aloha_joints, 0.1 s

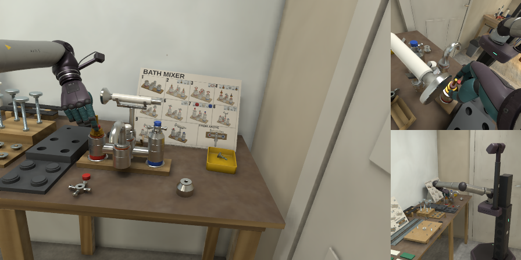R joints -50 73 -71 45 26 112 148, 585 165 130, 20 -30 -93, -77 -64 4, 16, tips 15 25 125, 15 68 125, 6 44 74, -10 40 66, -21 39 59. Torso joints 604. Base. Camera 35 -284 407, 90 23 -36, 29 -95 12
[-0.879, 1.276, -1.235, 0.789, 0.461, 1.956, 2.583, 0.17, 0.015, 0.025, 0.125, 0.015, 0.068, 0.125, 0.006, 0.044, 0.074, -0.010, 0.040, 0.066, -0.021, 0.039, 0.059, 0.604, 0.000, 0.000, 0.000]

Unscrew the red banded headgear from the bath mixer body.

[-0.878, 1.275, -1.234, 0.790, 0.462, 1.955, 2.580, 0.12, 0.015, 0.030, 0.125, 0.015, 0.064, 0.125, 0.006, 0.044, 0.074, -0.010, 0.040, 0.066, -0.021, 0.039, 0.060, 0.604, 0.000, 0.000, 0.000]
